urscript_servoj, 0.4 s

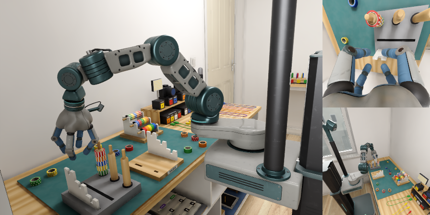R joints -16 -52 35 74 32 63 -94, 496 446 981, 26 -1 -97, -65 74 -18, 47, tips 0 -33 157, 33 0 157, 0 33 157, -33 0 158. Torso joints 578. Base. Camera -181 799 1294, 61 -75 -26, -78 -62 -7
servoj([-0.2771, -0.9034, 0.6021, 1.2866, 0.5570, 1.0925, -1.6420])
rq_move(180)
set_thumb([0.000, -0.033, 0.157])
set_index([0.033, 0.000, 0.157])
set_middle([0.000, 0.033, 0.157])
set_ring([-0.033, 0.000, 0.158])
set_torso([0.578])
set_base([0.000, 0.000, 0.0000])

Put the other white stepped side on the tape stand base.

servoj([-0.3695, -0.8805, 0.6508, 1.2596, 0.6556, 1.0200, -1.7130])
rq_move(181)
set_middle([0.000, 0.032, 0.157])
set_ring([-0.033, 0.000, 0.157])
set_base([0.000, 0.000, -0.0004])
